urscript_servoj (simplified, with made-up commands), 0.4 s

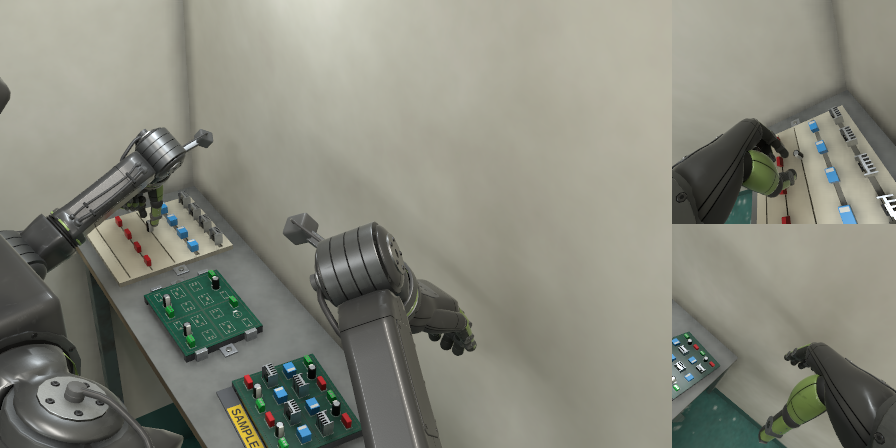R joints 65 66 -38 131 -111 98 -127, 411 -269 308, 0 0 -100, 100 0 0, 96, tips 15 -12 123, 21 106 124, 4 106 125, -13 107 122, -28 104 102. L joints 29 21 -3 85 -17 -108 81, 502 437 62, 6 -1 -100, 5 -100 1, 9, tips 15 -30 124, 15 -64 125, 6 -43 75, -10 -41 66, -22 -39 60. Torso joints 451. Base. Camera -88 -646 940, 57 57 -59, 73 -68 6
right: servoj([1.1343, 1.1604, -0.6689, 2.2920, -1.9347, 1.7025, -2.2172])
right: rq_move(0)
right: set_thumb([0.015, -0.012, 0.123])
right: set_index([0.021, 0.106, 0.124])
right: set_middle([0.004, 0.106, 0.125])
right: set_ring([-0.013, 0.107, 0.122])
right: set_little([-0.028, 0.104, 0.102])
left: servoj([0.5059, 0.3668, -0.0504, 1.4825, -0.2947, -1.8819, 1.4173])
left: rq_move(231)
left: set_thumb([0.015, -0.030, 0.124])
left: set_index([0.015, -0.064, 0.125])
left: set_middle([0.006, -0.043, 0.075])
left: set_ring([-0.010, -0.041, 0.066])
left: set_little([-0.022, -0.039, 0.060])
set_torso([0.451])
set_base([0.000, 0.000, 0.0000])

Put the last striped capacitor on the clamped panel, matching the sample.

right: servoj([1.1348, 1.1624, -0.6672, 2.2946, -1.9320, 1.7030, -2.2158])
left: servoj([0.6316, 0.3219, -0.0170, 1.2385, -0.3875, -1.9045, 1.6234])
left: set_index([0.015, -0.065, 0.125])
left: set_ring([-0.010, -0.041, 0.065])
left: set_little([-0.021, -0.039, 0.060])
set_base([0.000, 0.000, -0.0003])
